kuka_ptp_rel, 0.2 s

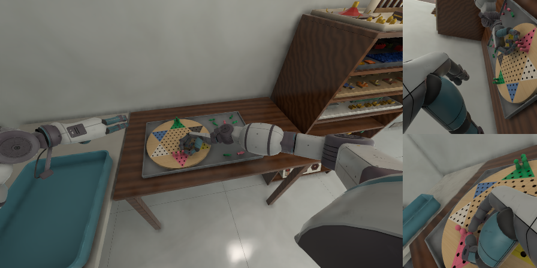R joints 57 55 -62 91 139 -31 -14, 658 -158 46, -25 87 -42, 97 25 -5, 0, tips 24 44 134, 27 71 136, 9 56 79. L joints 63 52 -42 115 80 -40 -67, 730 112 266, 72 -24 -66, 12 97 -22, 119, tips 21 14 152, 30 -130 154, 6 -130 154. Torso joints 481. Base. Camera 187 -35 684, 62 -30 -72, -44 -90 0

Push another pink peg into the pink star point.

R: PTP_REL {A1 -0.08, A2 -0.08, A3 0.04, A4 -0.11, A5 0.02, A6 -0.03, A7 -0.12}
R: SET_thumb({thumb_x 0.0, thumb_y -3.0, thumb_z 1.0})
R: SET_index({index_x -0.1, index_y 4.0, index_z 1.1})
